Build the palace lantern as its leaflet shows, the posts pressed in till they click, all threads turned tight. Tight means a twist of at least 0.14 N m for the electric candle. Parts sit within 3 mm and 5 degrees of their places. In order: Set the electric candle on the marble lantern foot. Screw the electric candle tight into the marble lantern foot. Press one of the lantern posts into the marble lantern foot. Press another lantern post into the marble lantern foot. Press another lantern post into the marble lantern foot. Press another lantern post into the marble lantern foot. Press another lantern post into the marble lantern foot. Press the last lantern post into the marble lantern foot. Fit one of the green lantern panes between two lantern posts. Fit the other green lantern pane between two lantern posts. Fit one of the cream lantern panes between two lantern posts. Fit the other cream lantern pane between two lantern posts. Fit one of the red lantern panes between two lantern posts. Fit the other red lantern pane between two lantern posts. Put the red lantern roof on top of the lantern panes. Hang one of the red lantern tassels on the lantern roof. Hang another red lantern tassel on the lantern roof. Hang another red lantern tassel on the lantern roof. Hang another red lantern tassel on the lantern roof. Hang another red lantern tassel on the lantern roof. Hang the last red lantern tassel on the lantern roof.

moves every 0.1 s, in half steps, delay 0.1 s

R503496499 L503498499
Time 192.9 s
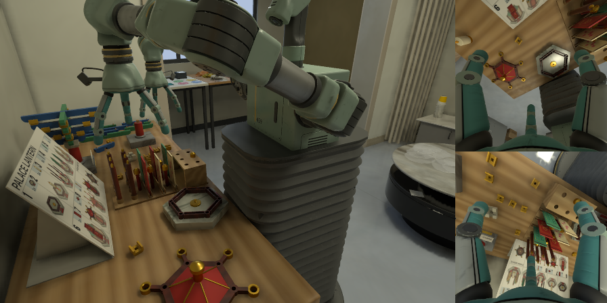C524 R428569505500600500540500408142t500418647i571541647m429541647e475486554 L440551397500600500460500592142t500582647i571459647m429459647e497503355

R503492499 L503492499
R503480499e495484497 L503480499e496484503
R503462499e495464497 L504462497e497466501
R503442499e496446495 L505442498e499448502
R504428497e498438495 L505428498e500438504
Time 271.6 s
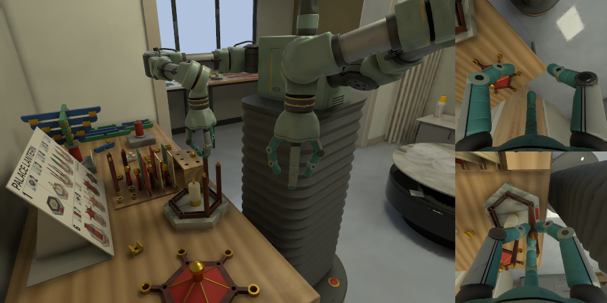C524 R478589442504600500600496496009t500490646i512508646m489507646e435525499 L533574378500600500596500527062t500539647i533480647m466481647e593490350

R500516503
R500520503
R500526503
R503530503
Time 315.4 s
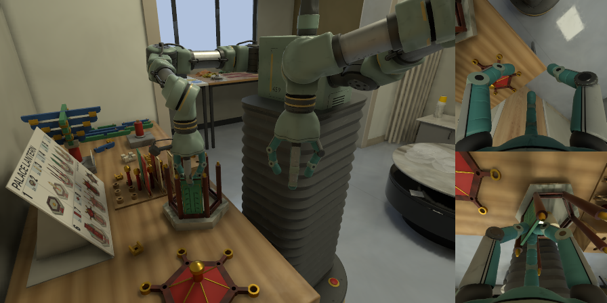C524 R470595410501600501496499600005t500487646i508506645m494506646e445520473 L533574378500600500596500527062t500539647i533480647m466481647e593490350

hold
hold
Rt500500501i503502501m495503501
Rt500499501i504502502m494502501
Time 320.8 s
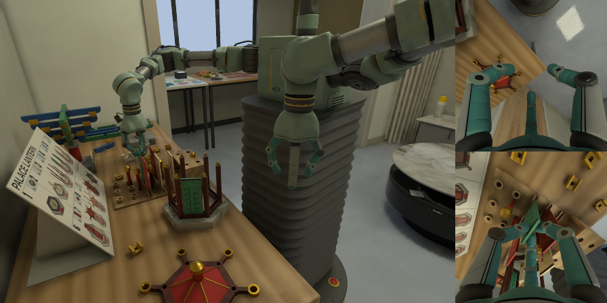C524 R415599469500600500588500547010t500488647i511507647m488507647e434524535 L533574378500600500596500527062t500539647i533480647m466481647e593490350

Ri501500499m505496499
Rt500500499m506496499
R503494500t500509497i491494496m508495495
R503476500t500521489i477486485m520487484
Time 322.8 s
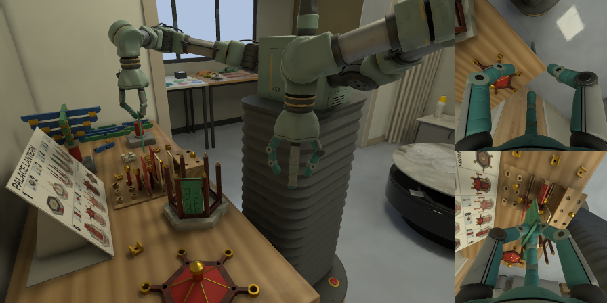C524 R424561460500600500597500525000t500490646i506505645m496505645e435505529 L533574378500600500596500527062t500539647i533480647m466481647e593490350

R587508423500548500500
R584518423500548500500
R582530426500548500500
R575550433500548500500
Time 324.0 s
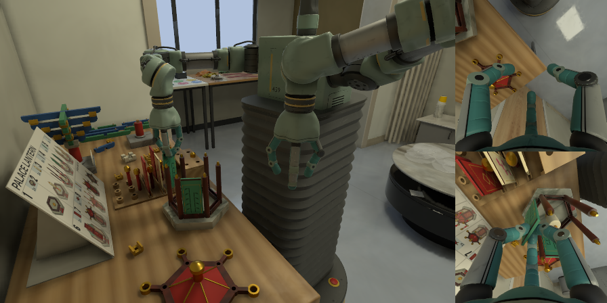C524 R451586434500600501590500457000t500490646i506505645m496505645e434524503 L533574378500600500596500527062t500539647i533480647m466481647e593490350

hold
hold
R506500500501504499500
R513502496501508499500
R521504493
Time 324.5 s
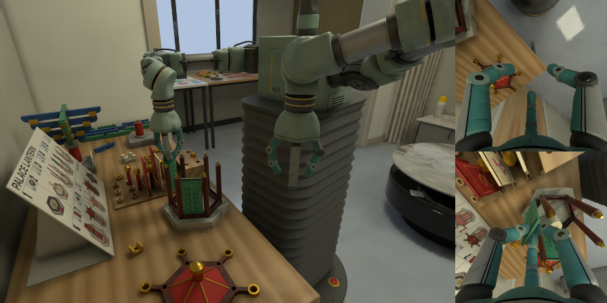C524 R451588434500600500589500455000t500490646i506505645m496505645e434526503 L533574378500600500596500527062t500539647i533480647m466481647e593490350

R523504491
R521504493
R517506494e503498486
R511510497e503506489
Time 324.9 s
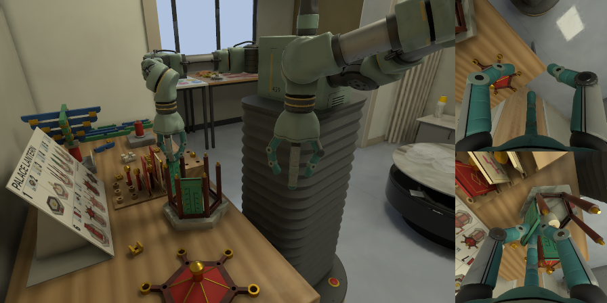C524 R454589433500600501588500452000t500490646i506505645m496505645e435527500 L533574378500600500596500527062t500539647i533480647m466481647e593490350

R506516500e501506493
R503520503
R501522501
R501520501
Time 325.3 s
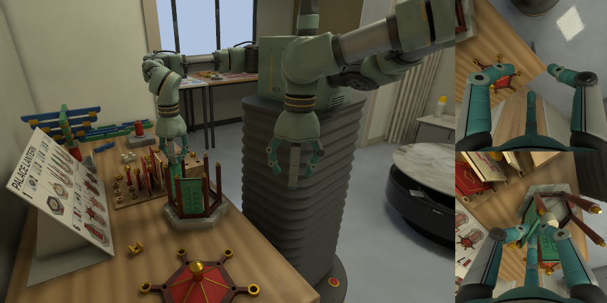C524 R455591432501600501588500452000t500490646i506505645m496505645e435527499 L533574378500600500596500527062t500539647i533480647m466481647e593491350

R501516501
R503510503
R503504503
hold
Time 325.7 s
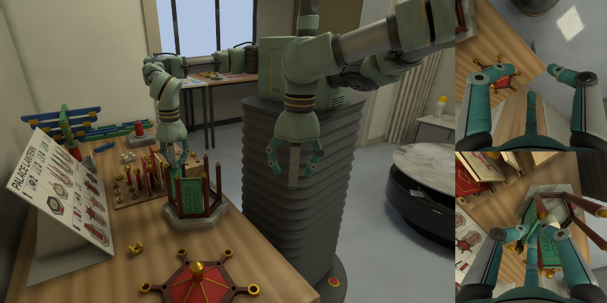C524 R455595432501600501588500452000t500490646i506505645m496505645e435529499 L533574378500600500596500527062t500539647i533480647m466481647e593491350

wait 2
Rt500516491i482489487m518488486
Rt500500501i499500500m501500500
Rt500499500i501501500m499501500
Rt500498500i502501500m498501500
Rt500497499i503501499m498501499
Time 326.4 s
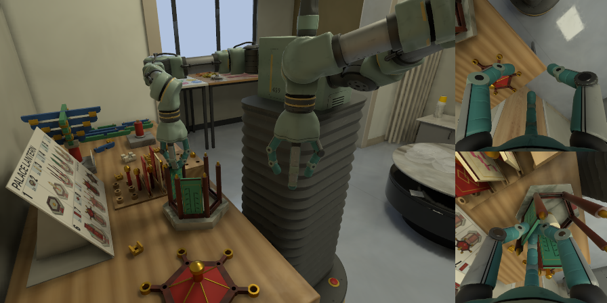C524 R456595432500600501588500452005t500488647i508506646m494507646e435529499 L533574378500600500596500527062t500539647i533480647m466481647e593491350

Rt500495499i504502500m493503500
Rt500494499i505502500m493502500
Rt500497500i505502501m493502500
Rm496500501
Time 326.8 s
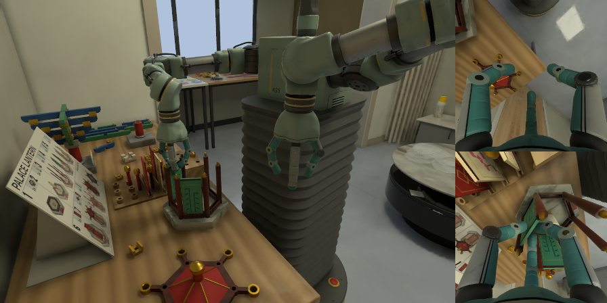C524 R456595432501600501588500452015t500482646i512508645m488509646e435529499 L533574378500600500596500527062t500539647i533480647m466481647e593491350

Ri502500501
hold
Rm499500500
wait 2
R501492501t500496500i504502500m496502500
R501484501
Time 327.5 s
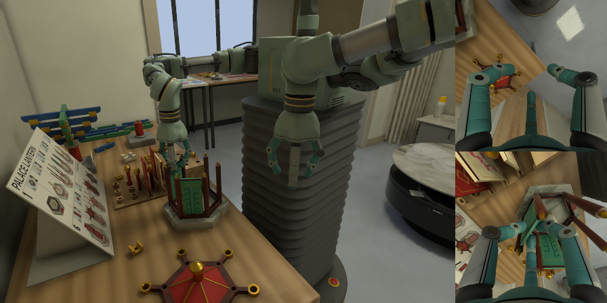C524 R456595432501600501588500452019t500482646i515509646m485509647e435529499 L533574378500600500596500527062t500539647i533480647m466481647e593491350

R500460503500496500500i504502500
R500440506500488500500
R496426513500476500500
R493426527500462500500
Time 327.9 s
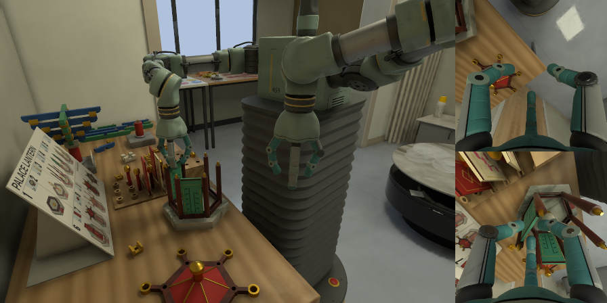C524 R456591432501600501589500454027t500478646i519511646m481511647e435527499 L533574378500600500596500527062t500539647i533480647m466481647e593491350

R488438544500454500500
R482454558499448499500
R478470568499448499500
R476484575499448499500
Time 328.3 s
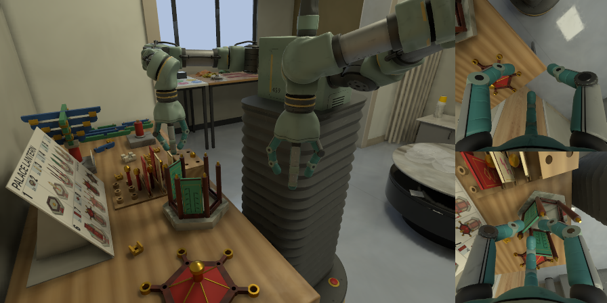C524 R454580437500600501597500475028t500478646i519511646m481511647e434519505 L533574378500600500596500527062t500539647i533480647m466481647e593491350

R476492578499448501500
R475498579499448501500
R476504578499448501500
R476514575500448500500
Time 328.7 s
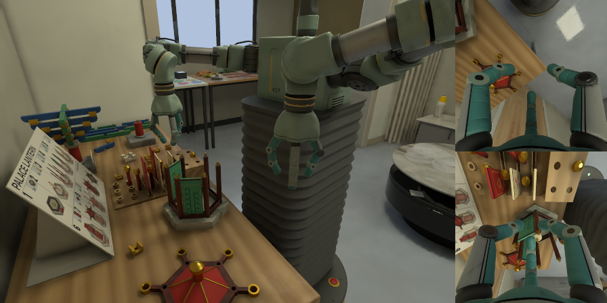C524 R450579449500600500600500503028t500478646i519511646m481511647e433516517 L533574378500600500596500527062t500539647i533480647m466481647e593491350

R479530567500448500500
R483544557501450501500
R489558540501454501500
R494562525500462500500
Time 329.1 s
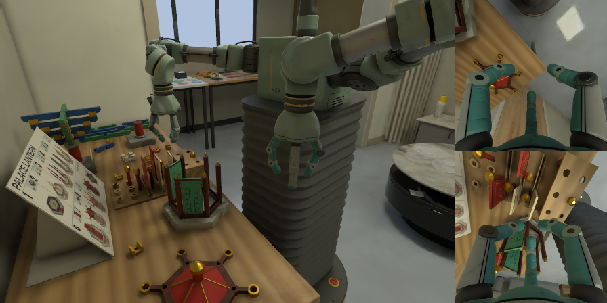C524 R446583460500600500595500531028t500478646i519511646m481511647e434517529 L533574378500600500596500527062t500539647i533480647m466481647e593491350

R499548513500474500500
hold
hold
hold
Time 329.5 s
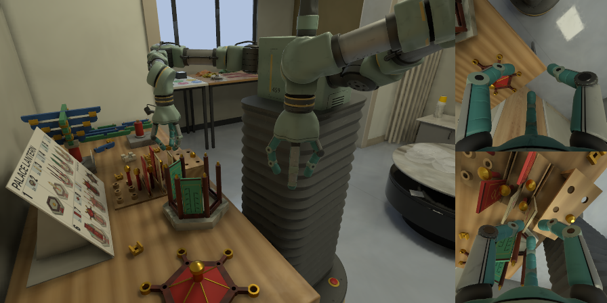C524 R445591463500600500588500547028t500478646i519511646m481511647e434521532 L533574378500600500596500527062t500539647i533480647m466481647e593491350

hold
R500522500t500503500i497498500m504498500
R500544500t500504500i496498500m505498500
R500550500i496498500m505498500
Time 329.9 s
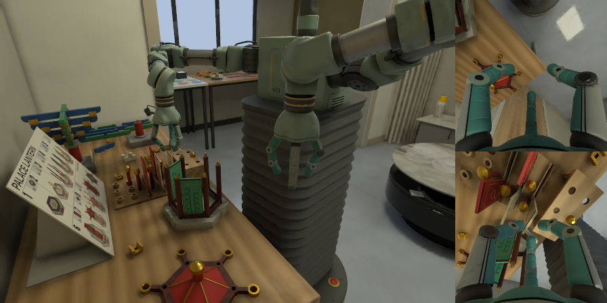C524 R445593463500600500588500547025t500480646i518510647m483510647e434521532 L533574378500600500596500527062t500539647i533480647m466481647e593491350

R501540501t500504501i496498500m505497500
Rt500504501i496498500m505497500
R501508501t500504500i496498500m505497500
Rt500506500i496498500m505497500
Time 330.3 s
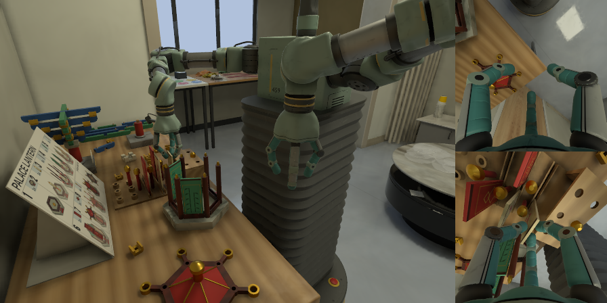C524 R445599463500600500588500547014t500485647i513508647m488507647e434525531 L533574378500600500596500527062t500539647i533480647m466481647e593491350

Rt500506500i496497500m505497500
Rt500501500i496497500m501499500
Rt500499499i495497500m500499499
Ri495497500
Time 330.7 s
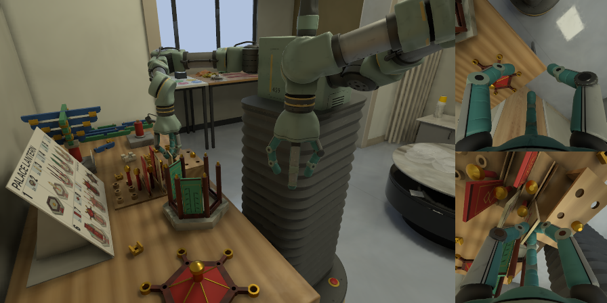C524 R445599463500600500588500547007t500487648i510506647m492506648e434525531 L533574378500600500596500527062t500539647i533480647m466481647e593491350

R501494501t500503499i498499499m503498499
R501476501t500516493i486491490m517490490
R501456501t500526485i474484477m529483477
R501436501t500532478i467479466m534479466
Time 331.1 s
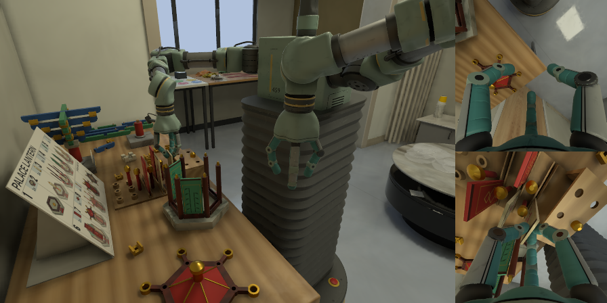C524 R445598463500600500588500547002t500489647i506505646m495505646e434525531 L533574378500600500596500527062t500539647i533480647m466481647e593491350

R503426503t500530478i467480466m533479466
R503422500t500530479
R504420501t500529479
R501418501
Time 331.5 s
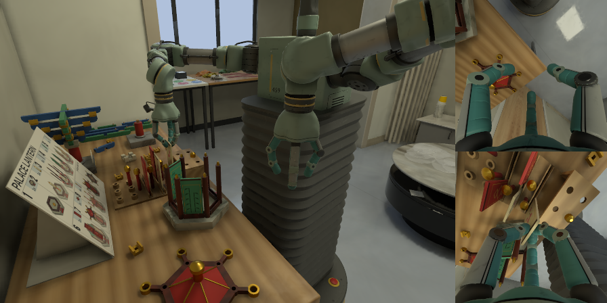C524 R445587463499600500588501547000t500490646i506504646m496505645e434520532 L533574378500600500596500527062t500539647i533480647m466481647e593491350

R501414501
R503402500500504500500e507440499
R506388497500510500500e508434494
R515374487500522500500
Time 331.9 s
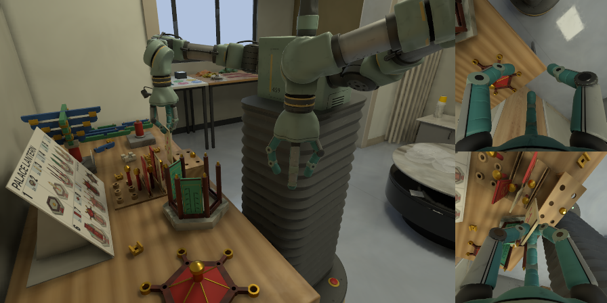C524 R445573463500600500589500546000t500490646i506504646m496505645e435513533 L533574378500600500596500527062t500539647i533480647m466481647e593491350

R528372474500532500500
R546382453500542500500
R566400433500544500500
R583428416501546499500
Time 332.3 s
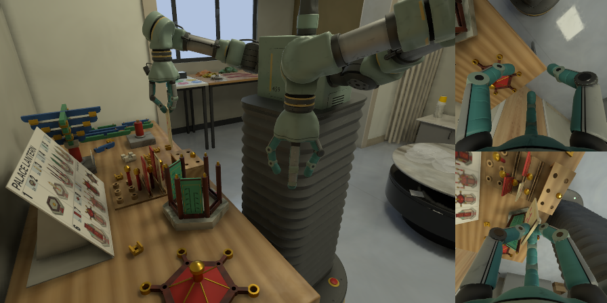C524 R449554458499600499595501531000t500490646i506504646m496505645e436501529 L533574378500600500596500527062t500539647i533480647m466481647e593490350

R593450406501546499500
R598472400501546499500
R600486396500546500500
R601494398500546500500
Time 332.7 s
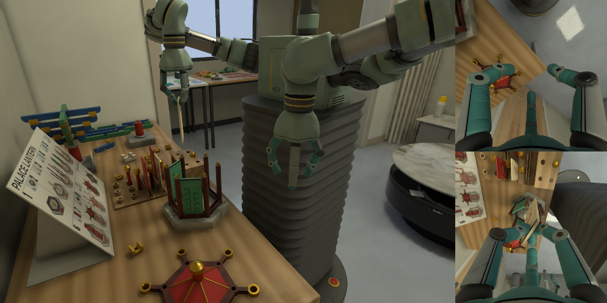C524 R463547443500600500600500506000t500490646i506504646m496505645e438495511 L533574378500600500596500527062t500539647i533480647m466481647e593490350

R601498398497546500500
R600508399497546500500
R597522402497546500500
R586550413499546499500
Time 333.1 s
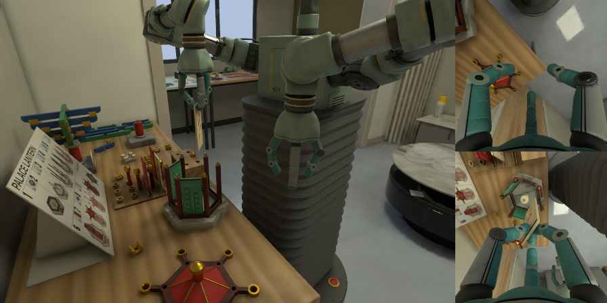C524 R479547427499600500598501481000t500490646i506504646m496505645e443495489 L533574378500600500596500527062t500539647i533480647m466481647e593490350

R570580429499544499500
R545610455499536499500
R524628479499526499500
R510638496
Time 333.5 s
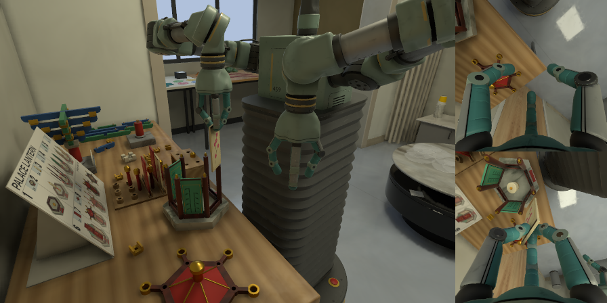C524 R489560415500600501591500459000t500490646i506504646m496505645e448503473 L534574378500600500596500527062t500539647i533480647m466481647e593490350

R503638503
R501624504499502501500
R503604503
R501568501
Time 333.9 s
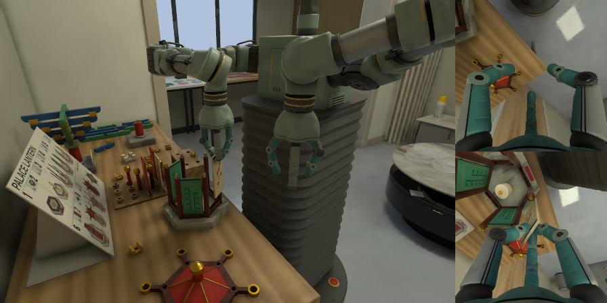C524 R490581415500600500589500455000t500490646i506504646m496505645e447519470 L533574378500600500596500527062t500539647i533480647m466481647e593490350

R501536501
hold
hold
hold
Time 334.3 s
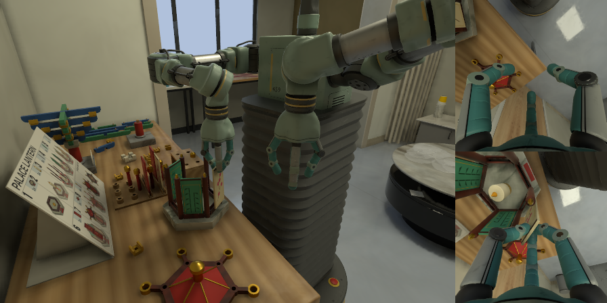C524 R490588415500600500589500455000t500490646i506504646m496505645e447525470 L533574378500600500596500527062t500539647i533480647m466481647e593490350

hold
hold
hold
R499496504
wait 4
R494500509497504500500
R489502514494506503500
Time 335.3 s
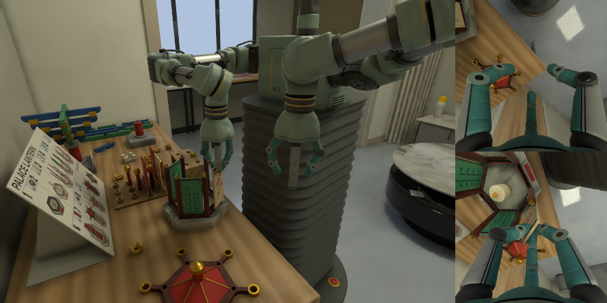C524 R490588415500600500589500455000t500490646i506504646m496505645e447525470 L533574378500600500596500527062t500539647i533480647m466481647e593490350

R482504518
R479504518
R480504514
R484506510
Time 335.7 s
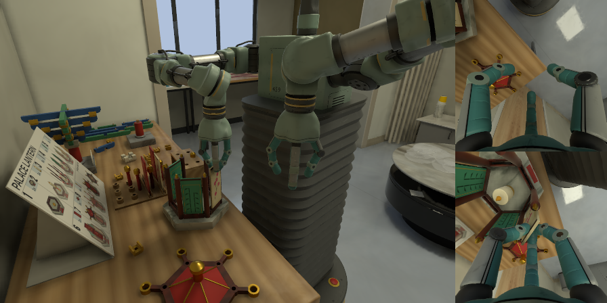C524 R488589417499600498588500453000t500490646i506504646m496505645e445526473 L533574378500600500596500527062t500539647i533480647m466481647e593490350

R493512507
R497516506
R500520503
R501522504
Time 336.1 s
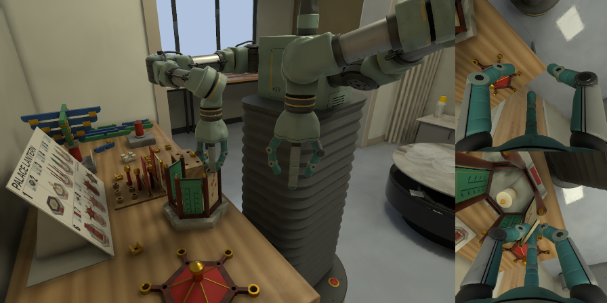C524 R486590417498600498588500453000t500490646i506504646m496505645e444527475 L533574378500600500596500527062t500539647i533480647m466481647e593490350

R503520503
R503518503
hold
hold
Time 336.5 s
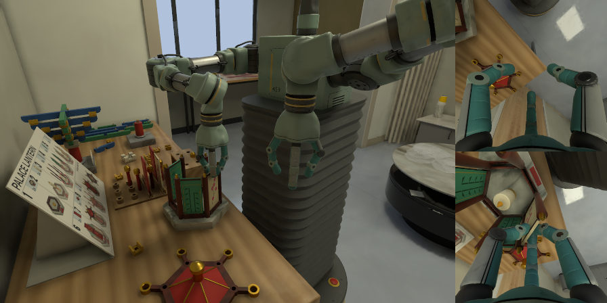C524 R486594418498600498588500453000t500490646i506504646m496505645e444529475 L533574378500600500596500527062t500539647i533480647m466481647e593490350

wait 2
Rt500516491i481488486m519488486
Rt500499500i499500500m501500500
Rt500499500i501501500m499501500
Rt500498500i502501500m498501500
Rt500497499i502501499m497501499
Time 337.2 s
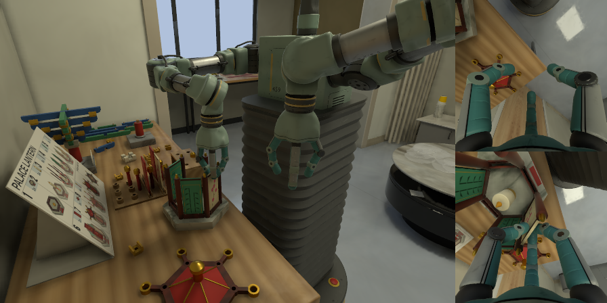C524 R486595417498600498588500453005t500488647i508506647m494506646e445530475 L533574378500600500596500527062t500539647i533480647m466481647e593490350

Rt500494500i506503500m493503500
Rt500494500m493502500
Rt500497501i505502501m494502501
Rt500501500i503501500
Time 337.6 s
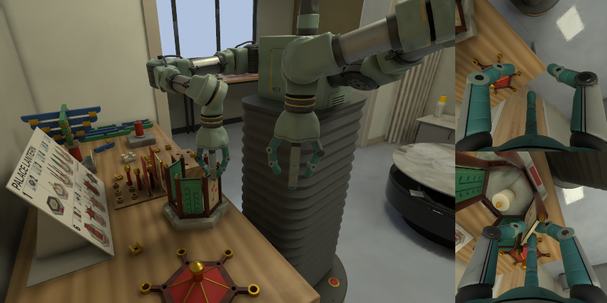C524 R486595417498600498588500453016t500482646i513508646m488508646e445530475 L533574378500600500596500527062t500539647i533480647m466481647e593490350

Rt500501500i502500500m498500500
Rt500501500
Rm499500500
hold
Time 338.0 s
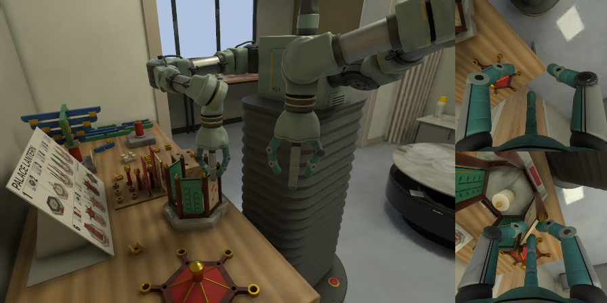C524 R486595417498600498588500453018t500482647i515509647m486508646e445530475 L533574378500600500596500527062t500539647i533480647m466481647e593490350

hold
hold
R500492503t500495500i504502500m495502500
R500484503
